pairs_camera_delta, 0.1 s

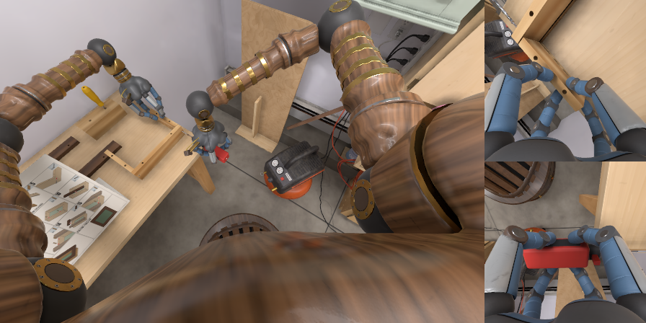R -124 -48 800, 1 43 90, -16 -89 42, 46, tips 0 -36 177, 30 -9 175, -10 29 173, -34 6 175. L -399 -221 853, 33 57 75, -54 76 -35, 14, tips 0 16 181, 42 0 174, -1 -18 181, -57 0 180. Base. Camera 743, 0 -42 -91

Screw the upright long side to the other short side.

R: position x=-5 y=-4 z=+1 rotation rx=-0.1 ry=+0.0 rz=+0.0 grip=-15 thumb thumb_x=+2 thumb_y=+30 thumb_z=-17 index index_x=-36 index_y=+9 index_z=-24 middle middle_x=+9 middle_y=-34 middle_z=-23 ring ring_x=+38 ring_y=-14 ring_z=-27 | L: position x=+2 y=+10 z=+17 rotation rx=+1.2 ry=-2.1 rz=+1.0 grip=-14 thumb thumb_x=+0 thumb_y=-10 thumb_z=-5 index index_x=-9 index_y=+2 index_z=+2 middle middle_x=+0 middle_y=+6 middle_z=-3 ring ring_x=+8 ring_y=+1 ring_z=+0 | base forward=+0 left=+0 turn_left=+0.0
